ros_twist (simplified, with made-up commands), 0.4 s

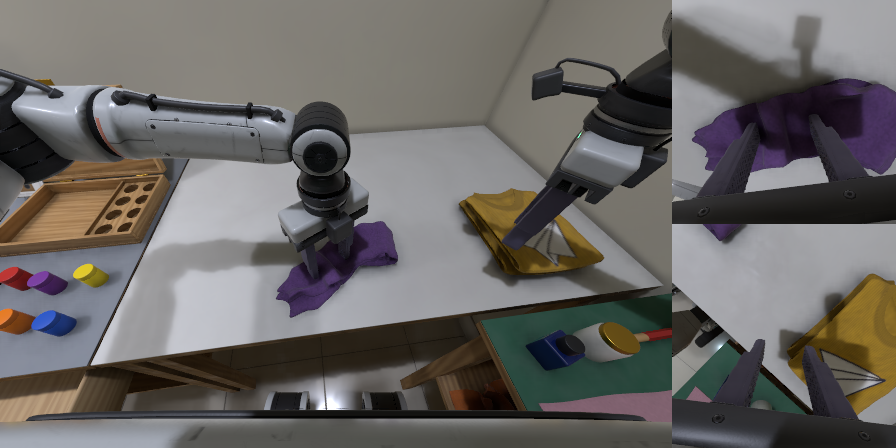R 374 -295 882, 0 0 -100, 71 -71 0, 47. L 378 14 778, 1 -1 -100, 58 -81 1, 62. Base. Head 0 50. Camera 146 0 1168, 64 0 -77, 0 -100 0

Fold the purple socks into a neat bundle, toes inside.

right_twist: {linear: {x: -0.001, y: 0.001, z: 0.000}, angular: {x: 0.00, y: 0.00, z: 0.00}}
right_gripper: {position: 0.047}
left_twist: {linear: {x: 0.023, y: -0.031, z: 0.001}, angular: {x: -0.01, y: 0.01, z: 0.00}}
left_gripper: {position: 0.045}
cmd_vel: {linear: {x: 0.000, y: 0.000}, angular: {z: 0.000}}
head: {pan: 0.00, tilt: 0.00}
